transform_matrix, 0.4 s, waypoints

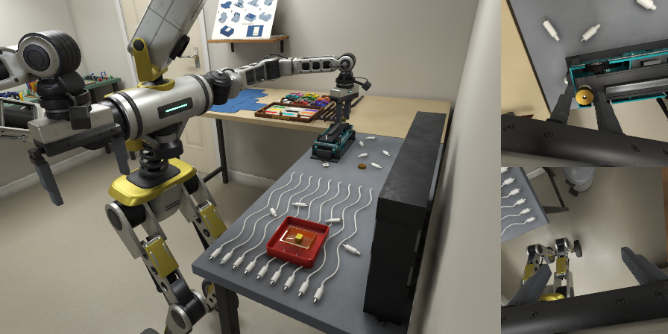R 296 -338 258, 0 0 -100, 0 -100 0, 110. L 323 622 95, 0 0 -100, -26 -96 0, 34. Base. Camera 825 -531 510, -59 68 -45, 78 63 -7
right matrix: 1.000 -0.001 0.000 0.296 -0.001 -1.000 0.000 -0.338 0.000 0.000 -1.000 0.258; gripper: 0.110
left matrix: 0.965 -0.263 0.000 0.323 -0.263 -0.965 0.002 0.622 0.000 -0.002 -1.000 0.095; gripper: 0.034
base: 0.000 0.000 0.000

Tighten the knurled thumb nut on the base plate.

left matrix: 0.818 -0.575 0.002 0.323 -0.575 -0.818 0.001 0.622 0.000 -0.002 -1.000 0.095; gripper: 0.020
